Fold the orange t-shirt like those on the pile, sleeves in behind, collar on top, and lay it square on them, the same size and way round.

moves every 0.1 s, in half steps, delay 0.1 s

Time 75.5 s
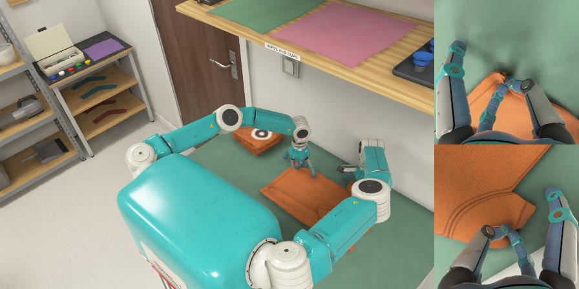C543 R601771456500600501578500562000t500500621i575500622m500508624r425500622e577700390 L550771491501600501578499562000t500506624i576500622m500495622r424500622e483690480

hold
hold
hold
hold
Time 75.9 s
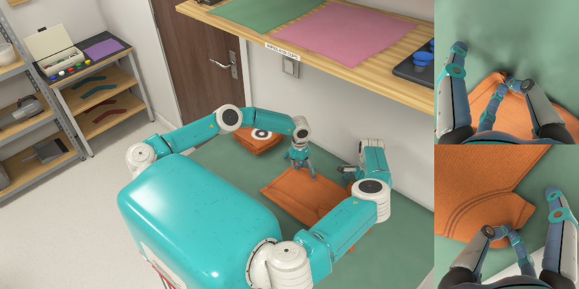C543 R601771456500600501578500562000t500500621i575500622m500508624r425500622e577700390 L550771491501600501578499562000t500506624i575500622m500495622r424500622e483690480

hold
hold
hold
hold
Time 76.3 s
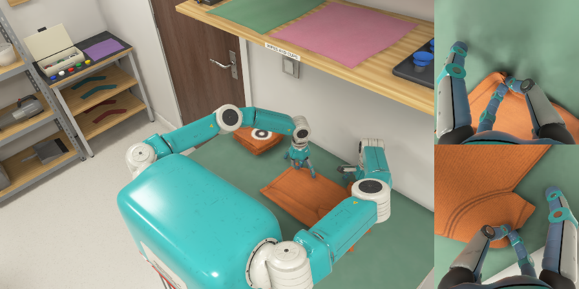C543 R601771456500600501578500562000t500500621i575500622m500508624r425500622e577700390 L550771491501600501578499562000t500506624i575500622m500495622r424500622e483690480

hold
hold
hold
hold
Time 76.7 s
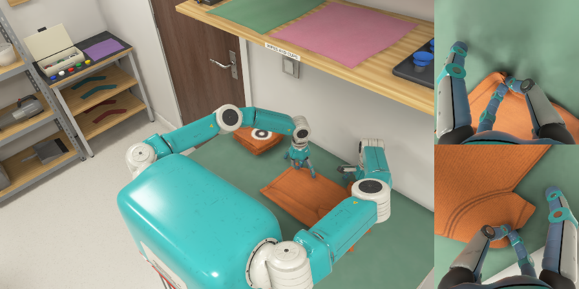C543 R601771456500600501578500562000t500500621i575500622m500508624r425500622e577700390 L550771491501600501578499562000t500506624i575500622m500495622r424500622e483690480

hold
hold
hold
hold
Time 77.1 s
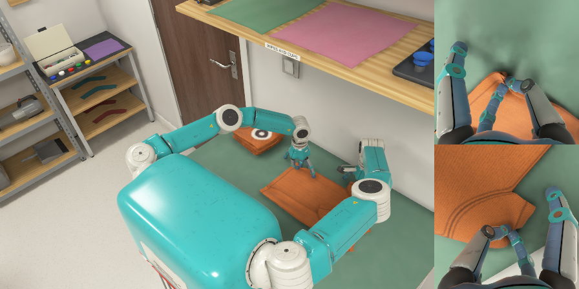C543 R601771456500600501578500562000t500500621i575500622m500508624r425500622e577700390 L550771491501600501578499562000t500506624i575500622m500495622r424500622e483690480

hold
hold
hold
hold
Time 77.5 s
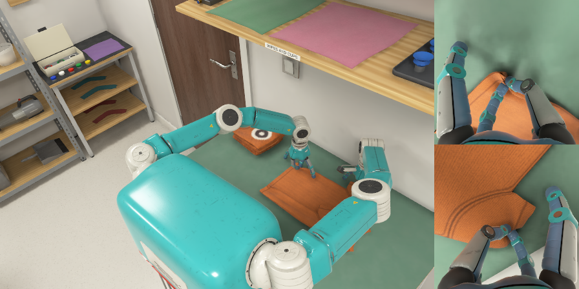C543 R601771456500600501578500562000t500500621i575500622m500508624r425500622e577700390 L550771491501600501578499562000t500506624i575500622m500495622r424500622e483690480

hold
hold
hold
L497504497
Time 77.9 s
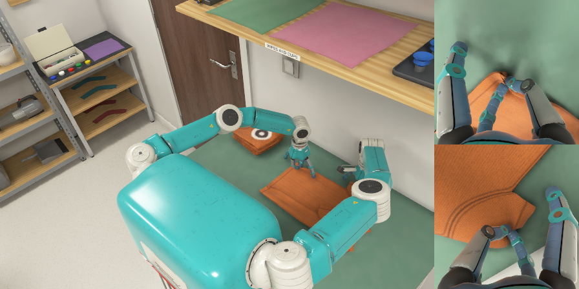C543 R601771456500600501578500562000t500500621i575500622m500508624r425500622e577700390 L550771491501600501578499562000t500506624i575500622m500495622r424500622e483690480

R501500496500500497500 L497502497
R503494494 L497500494500502500500
R501486496501500496500 L497496494501502499500
R497480497 L496494496503502497500
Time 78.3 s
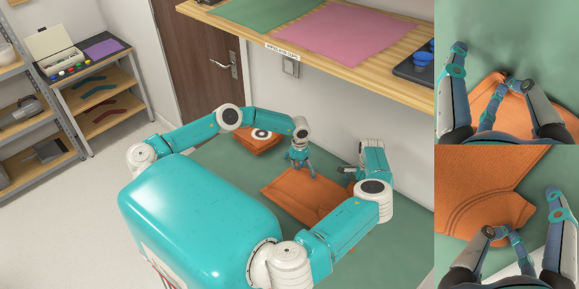C543 R602770456502600501578498562000t500501621i575500622m500509624r425500622e578698388 L549771491501600501579498561000t500506624i575500622m500495622r425500622e483689481

R496476496503500494500 L496490499504502496500
R493476496504500496500 L496488499503502494500
R494474494504500496500 L497488497504502493500
R492476491503500494500 L497488497506502494500
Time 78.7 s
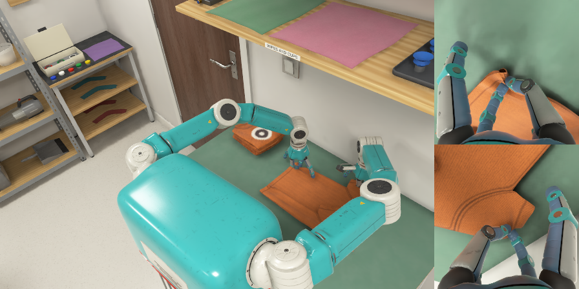C543 R601766455505600504578493562000t500501621i575500622m500508624r425500622e581694384 L549769491505600504580494560000t500505624i575500622m500495622r425500622e481684483

R490474493504500493500 L496486496506502494500
R489474489506502494500 L494486497504504493500
R486472489506500494500 L493488496504504493500
R485474487506500494500 L493486496506502494500
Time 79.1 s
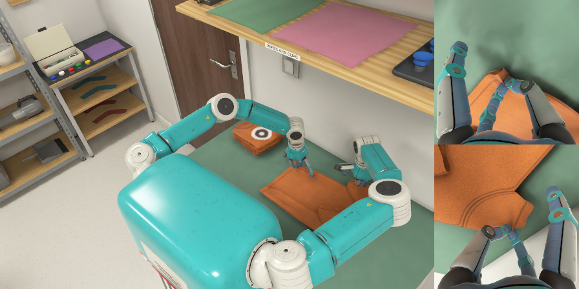C543 R599761453510599507578488562000t500500621i575500622m500508624r425500622e583691381 L548768490509599507580489558000t500504623i575500622m500495622r425500622e480680484

R482476487504500493500 L493488493506502494500
R480476483503500494500 L492488494504504493500
R476478481503500494500 L489488494506504494500
R476478481506500494500 L490488493506504494500
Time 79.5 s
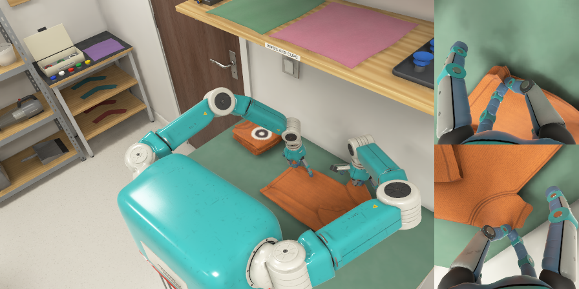C543 R595756450515598511577482561000t500501621i575500622m500509624r425500622e587685374 L547765489515598512581481555000t500504623i575500622m500495622r425500622e478673484

R475482480506500494500 L490490490504504493500
R475482480504500493500e504472482 L490490493506502492500
R473484479504500493500t500526476 L489492494507502493500
R472486477504500493500 L489492491506504494500
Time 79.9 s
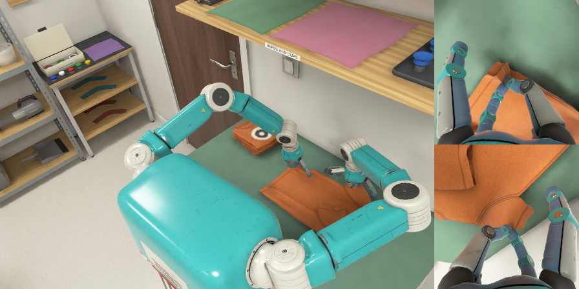C543 R589753446521597515576475560000t500501621i575500622m500509624r425500622e588680369 L545764488521597516581474553000t500504623i575500622m500495622r425500622e478667483

R472490477504500493500 L490492490506504494500
R472492477504500493500 L489494491507504493500e497480491
R471494476507500493500 L487494490507504493500e496482493
R471496476507500493500 L487496490506502492500e497482491
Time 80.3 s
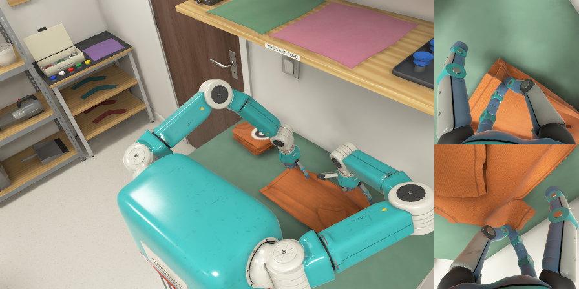C543 R584752441526595519574468559000t500501621i575500622m500509624r425500622e589678365 L543763486526595520581468549000t500504623i575500622m500495622r425500622e477662481

R472498477504500493500 L489496491506502492500e500482489
R473500479504500493500 L489498491506504494500e503488489
R473504479504500493500 L489498491506504494500e502486487
R475508480504500493500 L489500491506502494500t500469473e504490487
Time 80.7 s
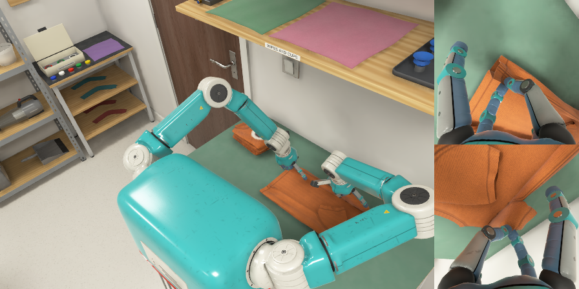C543 R578752437531592522572462558000t500501621i575500622m500509624r425500622e590677363 L542763485531592523580461545000t500504623i575500622m500495622r425500622e477659478

R475508480504500493500 L489500491506502494500e503492489
R476510481504500493500 L490502493506504494500e500494494
R479512481504500493500 L490504493507504496500e501500499
R480512486504500493500 L490502493506502494500e500502503
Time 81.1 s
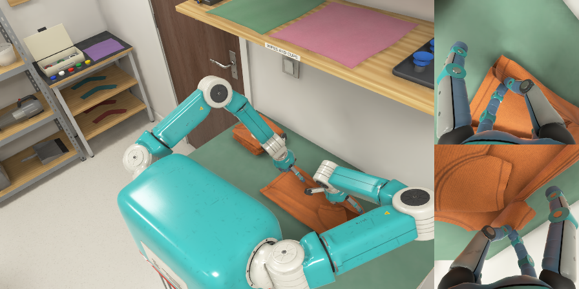C543 R574754433535590525570457557000t500501621i575500622m500509624r425500622e590678363 L540763484535590526580457542000t500504623i575500622m500495622r425500622e478658477

R482512487504500493500 L490504493506502494500e497506508
R485512487506500494500 L492504494506502494500e496510513
R486512489504500496500 L493504496506502494500e496512516
R487512490504500496500 L496500496504502496500e494512517
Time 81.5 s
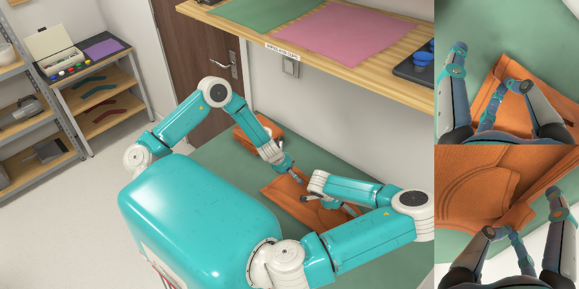C543 R570758431539588528568452555000t500502621i575500622m500509624r425500622e590681364 L538765482540587529578451539000t500504623i575500622m500495622r425500622e477659479

R489512491503500494500 L496502496504502496500e493512518
R490512493503500494500 L494504494504502496500e493518521
R492510494504500496500 L496502496504502496500e493514518
R493508493503500497500 L497502497503502497500e494516517
